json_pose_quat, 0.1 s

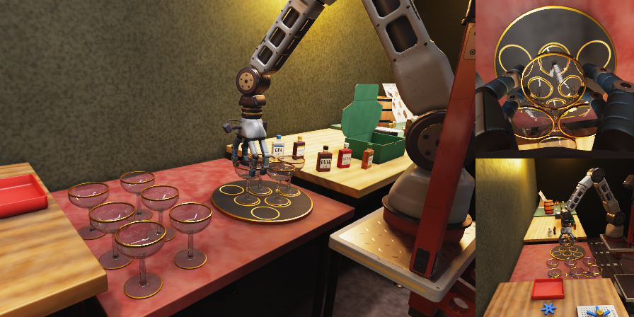R 748 128 124, -1 0 -100, 98 -18 -1, 75, tips 19 -46 147, 18 45 147, -18 44 146, -18 -47 147. Camera 100 741 412, 72 -63 -28, -65 -76 5
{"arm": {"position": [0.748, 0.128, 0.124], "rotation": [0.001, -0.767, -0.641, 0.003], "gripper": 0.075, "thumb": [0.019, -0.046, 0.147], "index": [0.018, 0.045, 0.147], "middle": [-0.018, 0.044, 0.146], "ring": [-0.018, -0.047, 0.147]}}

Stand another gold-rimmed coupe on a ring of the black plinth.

{"arm": {"position": [0.748, 0.128, 0.122], "gripper": 0.078, "thumb": [0.019, -0.048, 0.147], "index": [0.018, 0.046, 0.147], "middle": [-0.018, 0.045, 0.146], "ring": [-0.018, -0.048, 0.147]}}
